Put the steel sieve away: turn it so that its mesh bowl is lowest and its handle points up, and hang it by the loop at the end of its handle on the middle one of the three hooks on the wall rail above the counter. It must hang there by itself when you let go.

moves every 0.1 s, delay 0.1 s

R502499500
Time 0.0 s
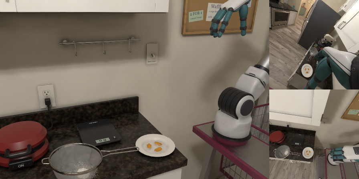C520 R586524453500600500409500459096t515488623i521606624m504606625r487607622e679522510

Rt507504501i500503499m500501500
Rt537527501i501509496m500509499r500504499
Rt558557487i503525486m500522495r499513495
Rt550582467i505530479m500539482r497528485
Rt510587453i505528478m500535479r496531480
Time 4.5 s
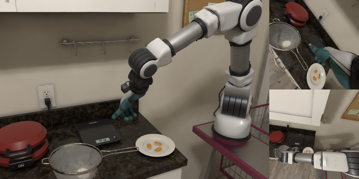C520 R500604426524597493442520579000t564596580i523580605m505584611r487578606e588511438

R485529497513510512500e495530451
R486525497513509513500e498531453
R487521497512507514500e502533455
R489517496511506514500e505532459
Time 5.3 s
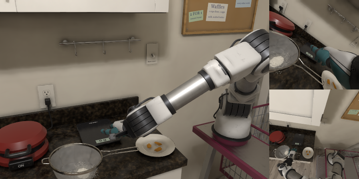C520 R487623424486596525463472589000t564596580i523580605m505584611r487578606e590538403

R494503494506500512500e510526477
R495501494505500510500e509524481
R496500495504500509500
R497499495504500508500
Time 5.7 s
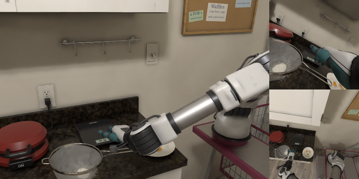C520 R483624422471590533469459586000t564596580i523580605m505584611r487578606e594548394

R498498496503500507500
R499498497502499505500
R500498498501499503500
hold
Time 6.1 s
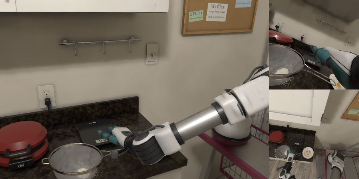C520 R482624420463586536472453584000t564596580i523580605m505584611r487578606e597552391

R500499501
hold
hold
hold
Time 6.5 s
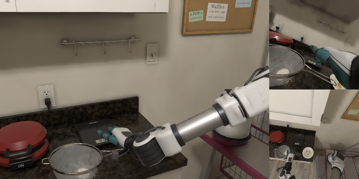C520 R481624420462585536473453584000t564596580i523580605m505584611r487578606e597552391

hold
hold
R502497501
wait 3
R498503503
R495508507
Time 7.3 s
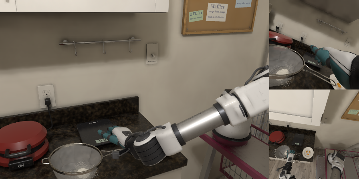C520 R482624420462585536473453584000t564596580i523580605m505584611r487578606e596552391

R493514510
R492520511
R492524509
R494525505
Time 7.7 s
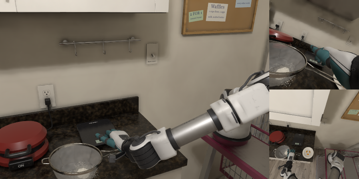C520 R478630424462585536473453584000t564596580i523580605m505584611r487578606e593556390

R497522500
R500517498
R501512498
R500507499
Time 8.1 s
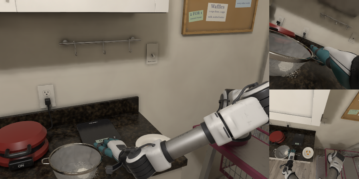C520 R477641424462585536473453584000t564596580i523580605m505584611r487578606e589564387

hold
R501500500t501499500
Rt500499500
hold
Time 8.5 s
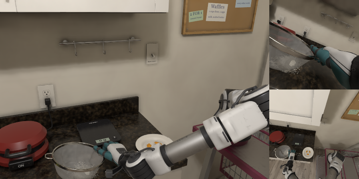C520 R476643424462585536473453584000t564596580i523580605m505584611r487578606e589565387

hold
R501499501499501502500
R501500501499502504500
R500503502499503506500
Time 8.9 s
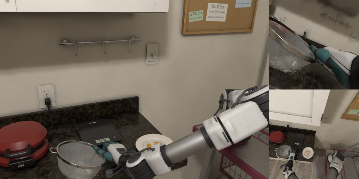C520 R476643424461585535474453584000t564595580i523580605m505584611r487578606e589565387

R500504503498505509500
R500505504497505510500
R500505503498505510500
R500504503499504508500
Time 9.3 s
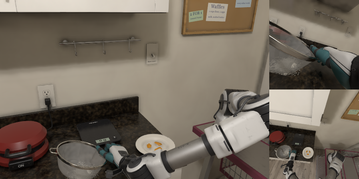C520 R476645425453581536486453587000t564595580i523580605m505584611r487578606e591573383

R500502502499503505500t500501500
hold
R500501501
hold
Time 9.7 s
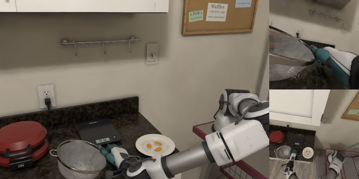C520 R476646425449578537493454588000t565596580i523580605m505584611r487578606e591576383

Rt501499500
Rt500499500i500487493m500486492r501486492
hold
Ri499488492m500486492r501487492
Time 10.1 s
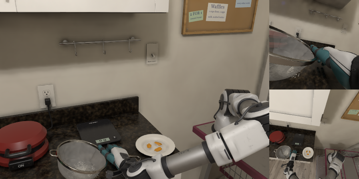C520 R476646426449578536493454588000t564596579i523573602m505576607r487570601e591576383

Ri499490491m500488490r500490490
Ri500491490m500490490r500491490
Ri500492490m500491489r500492489
Ri500494490m500493489r500494489
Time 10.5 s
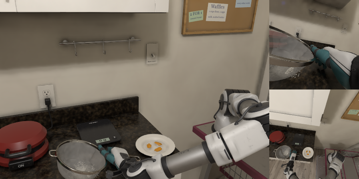C520 R475646426449578536493454588000t564596579i522561591m505562596r487558590e591576383

Ri500494490m500493489r501494489
Ri500494489m500493488r500494489
Ri500494489m500494488r500494488
Ri500496491m500495490r500498497
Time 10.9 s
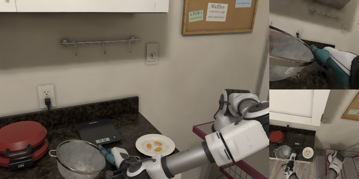C520 R475646426449578536493454588000t564596579i522553578m505553582r488550576e591576383

Ri500500499m501500500
Ri500500499m500500499r500500499
Ri500500499m500500499r500500499
Ri500500498m500500498r500500498
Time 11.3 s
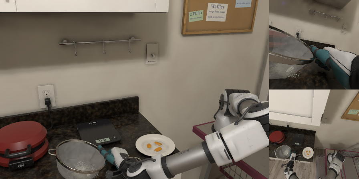C520 R475646426449578536493454588000t564596579i522550572m505550574r488547571e591576383

Ri500500497m500500497r500500498
hold
Ri500500497m500500496r500500497
Ri500500497m500500496r500500497
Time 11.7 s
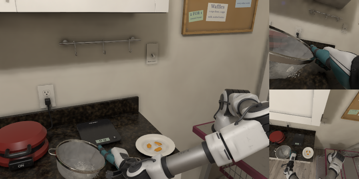C520 R475646425449578536493454588000t564596579i522549570m505550571r488547569e591576383

Ri500500497r500500497
Ri500500497m500500497r500500497
Ri500500497m500500497r500500497
Ri500500497m500500497
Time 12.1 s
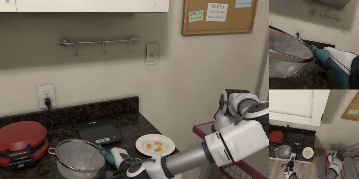C520 R475646425449578536493454588000t564596579i522548568m505549568r488547566e591576383

Rm500500497r500500497
Ri501500497m500500497
Rm500500497r500500497
Ri500500497m500500497
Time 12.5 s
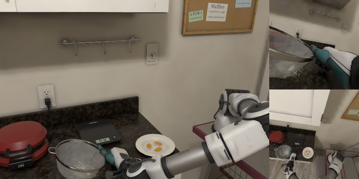C520 R475646425449578536493454588000t565596579i523548567m505548566r488547564e591576383

Ri500500497m500500497r500500497
Ri500500497m500500497
Ri500500497m500501497
Ri500500497m500501497r500500497
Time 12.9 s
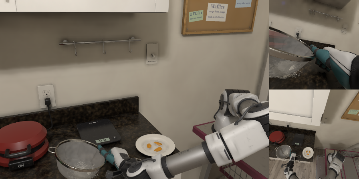C520 R475646425448578536493454588000t565596579i523547566m505547565r488546562e591576383

Ri500500497m500501497
Ri500500497m500501497
Ri500500497m500501497r500501497
R501499501i500500497m500501497
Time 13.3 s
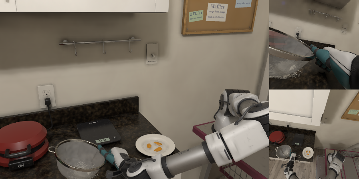C520 R475646425448578536493454588000t565596578i522546565m505547563r488545560e591576383

R501495501m500501497r499501497
R501490501i500500497m500501497
R501483501i500500497m500501497r500501498
R501476500i500500497m500501497r500501498
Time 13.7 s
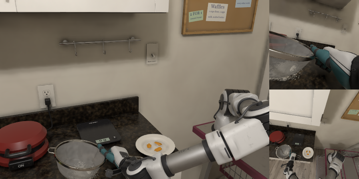C520 R475643425449578536493454588000t565595579i522545564m505547561r487546558e592573383

R501474500i500501497m500501497r500501497
R501475501i501501497m500501497
R501481501m500501497
R501487501i500501497m500501497r500501497
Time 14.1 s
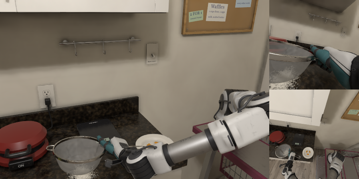C520 R475633425449578537492454588000t565595579i522545562m505546558r488545556e593567385

R501493501m500501497
Ri500501497m500501497
Rm500501497r500501497
Ri501501497
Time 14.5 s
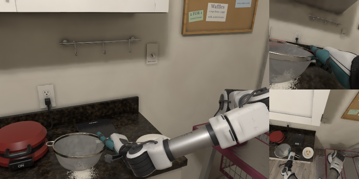C520 R476631426449578537492453588000t565595579i522544562m505546557r488544555e593566385

R500497500m500501497
R498495502500499500500r500501497
R495492505500497500500i500501497
R489486508501494499500
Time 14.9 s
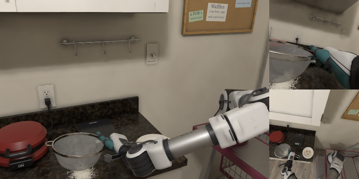C520 R475631426449578536491453588000t565595579i523544561m505546556r488544552e593565386

R483480511502491497500r499501497
R478473515503488496500i500501497m500502497
R475469518504485496500e491478513
R475468520505484496500r500501497
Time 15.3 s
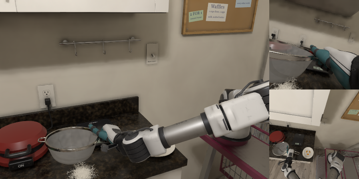C520 R467623430448579533478451584000t565595579i522544561m505545556r487543551e591560388

R475467522506484496500
R478468522506484496500
R480469522506484495500m500502497r500501498
R483470523507484495500r500501498
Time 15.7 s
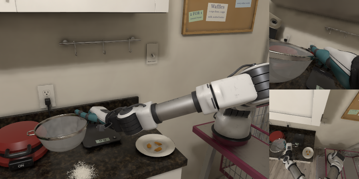C520 R455609440447581527453446570000t565595579i522544561m505545556r487542549e586548396

R486471524508484496500
R489472524508484496500r500502498
R491474523508485496500
R494475525508485495500m500502497
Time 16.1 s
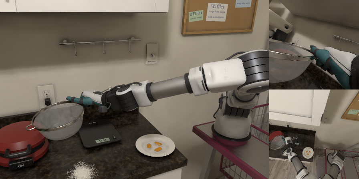C520 R449598449448582525436443552000t565595579i522544561m505545556r488542548e584544400

R497476525508485495500i501501497
R500477525508486496500
R502479524508486496500e491505501
R504480525509485496500e489506501
